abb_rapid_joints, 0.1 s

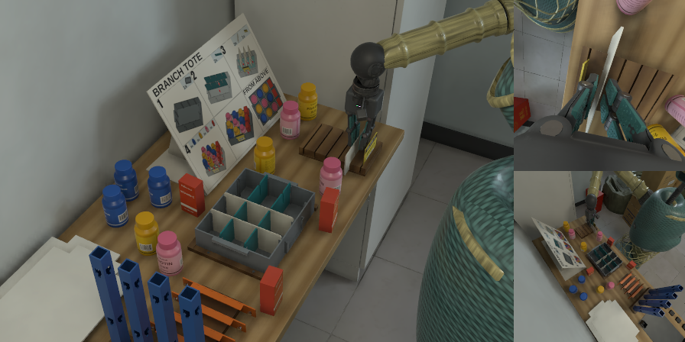R joints 116 36 70 118 -73 -77 -47, 620 -52 69, 0 1 -100, 84 55 0, 17. Torso joints 466. Base. Camera -461 813 1187, 66 -34 -67, -47 -88 -1
MoveAbsJ [115.8,36.4,70.3,117.6,-72.9,-77.0,-47.3], vmax, fine, tool0;
g_MoveTo 17.0;
Set_torso [465.8];
Set_base [0.0,0.0,0.0];

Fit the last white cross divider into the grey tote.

MoveAbsJ [115.6,36.4,70.5,117.7,-72.9,-77.2,-47.2], vmax, fine, tool0;
g_MoveTo 0.0;
